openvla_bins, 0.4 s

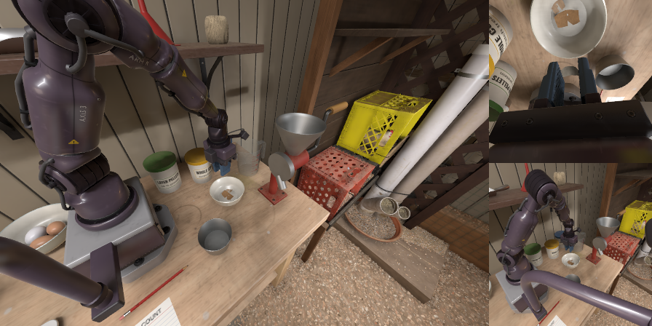R -77 19 557, 0 78 63, 78 40 -49, 22. Camera 537, 0 -77 -63

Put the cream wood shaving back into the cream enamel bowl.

126 152 144 128 128 128 57
